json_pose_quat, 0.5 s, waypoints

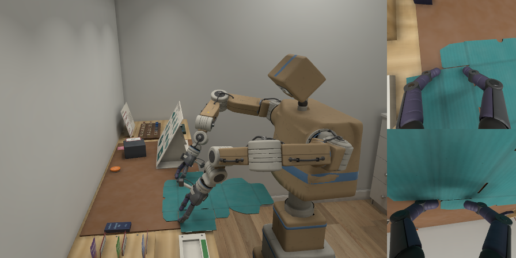R 546 -154 13, 54 20 -82, -11 98 17, 45, tips 0 -31 130, 0 30 131. L 537 149 27, 53 -21 -82, -13 -98 17, 44, tips 0 31 146, 0 -30 147. Base. Camera 560 1185 693, -7 -95 -30, -100 8 -3
{"right": {"position": [0.546, -0.154, 0.013], "rotation": [0.287, -0.027, 0.953, 0.096], "gripper": 0.045, "thumb": [0.000, -0.031, 0.130], "index": [0.000, 0.030, 0.131]}, "left": {"position": [0.537, 0.149, 0.027], "rotation": [0.100, 0.952, -0.039, 0.285], "gripper": 0.044, "thumb": [0.000, 0.031, 0.146], "index": [0.000, -0.030, 0.147]}, "base": [0.000, 0.000, 0.000]}

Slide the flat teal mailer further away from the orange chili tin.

{"right": {"position": [0.531, -0.154, 0.012], "rotation": [0.274, -0.029, 0.956, 0.102]}, "left": {"position": [0.523, 0.149, 0.026], "rotation": [0.099, 0.955, -0.032, 0.278], "gripper": 0.046, "index": [0.000, -0.031, 0.147]}}
